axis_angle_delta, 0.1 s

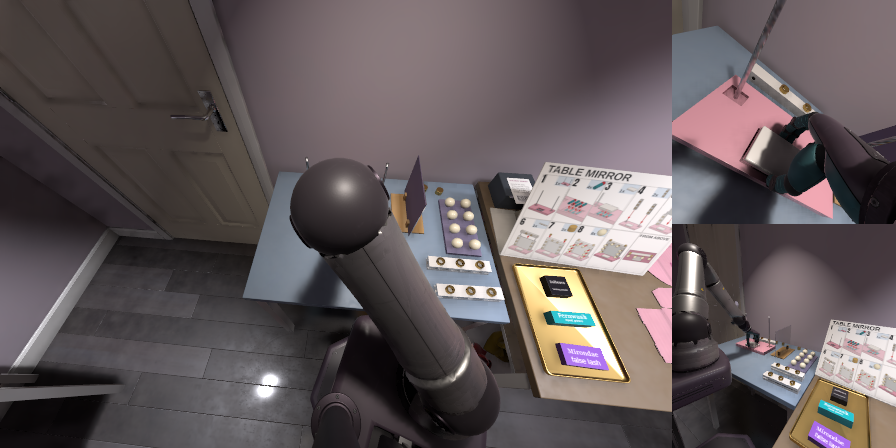R 443 321 44, 0 0 -100, 96 27 0, 58, tips 15 9 125, 24 82 126, 6 82 125, -10 43 56, -22 41 51. Base. Camera 5 181 745, 49 19 -85, 36 -93 0

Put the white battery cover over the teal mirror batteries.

position: -0.1 0.0 -0.1; rotation: -0.77 0.41 0.48 0.1; gripper: 6.8; thumb: 0.0 -0.5 0.0; index: 0.0 0.7 0.0; middle: 0.0 0.7 0.0; ring: 0.0 -0.2 0.4; little: 0.0 0.0 0.3
